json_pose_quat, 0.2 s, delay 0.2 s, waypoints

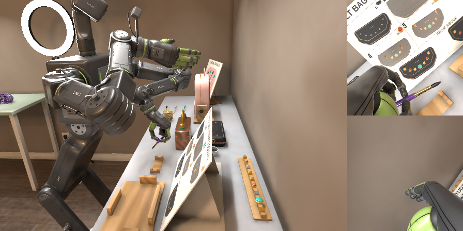R 412 -21 508, 45 89 -2, 82 -43 -38, 96, tips 15 -12 123, 21 106 124, 4 106 125, -13 107 122, -28 104 102. L 288 13 115, -8 -7 -99, -99 10 7, 0, tips 18 -35 106, 20 -54 108, 7 -45 63, -10 -43 56, -22 -42 51. Base. Camera 557 -863 577, -21 91 -35, 98 21 -5
{"right": {"position": [0.412, -0.021, 0.508], "rotation": [0.476, -0.669, -0.246, -0.516], "gripper": 0.096, "thumb": [0.015, -0.012, 0.123], "index": [0.021, 0.106, 0.124], "middle": [0.004, 0.106, 0.125], "ring": [-0.013, 0.107, 0.122], "little": [-0.028, 0.104, 0.102]}, "left": {"position": [0.288, 0.013, 0.115], "rotation": [0.053, 0.670, -0.740, -0.002], "gripper": 0.000, "thumb": [0.018, -0.035, 0.106], "index": [0.020, -0.054, 0.108], "middle": [0.007, -0.045, 0.063], "ring": [-0.010, -0.043, 0.056], "little": [-0.022, -0.042, 0.051]}, "base": [0.000, 0.000, 0.000]}

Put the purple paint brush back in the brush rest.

{"right": {"position": [0.411, -0.022, 0.509], "rotation": [0.476, -0.668, -0.247, -0.516]}, "left": {"position": [0.270, -0.017, 0.066], "rotation": [0.030, 0.725, -0.686, 0.045], "gripper": 0.001, "thumb": [0.019, -0.042, 0.104], "index": [0.021, -0.044, 0.101], "ring": [-0.011, -0.042, 0.057]}}
